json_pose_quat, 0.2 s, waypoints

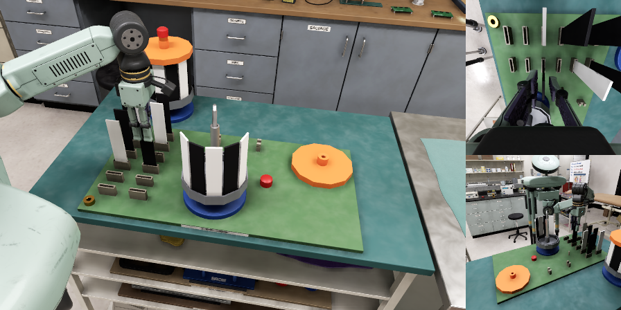R 674 20 154, 0 0 -100, 99 13 0, 21. Base. Camera 43 -368 693, 73 19 -65, 27 -96 3
{"arm": {"position": [0.674, 0.020, 0.154], "rotation": [0.001, 0.661, 0.751, 0.001], "gripper": 0.021}, "base": [0.000, 0.000, 0.000]}

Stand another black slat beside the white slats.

{"arm": {"position": [0.674, 0.020, 0.155], "rotation": [-0.002, 0.662, 0.750, -0.002], "gripper": 0.000}}
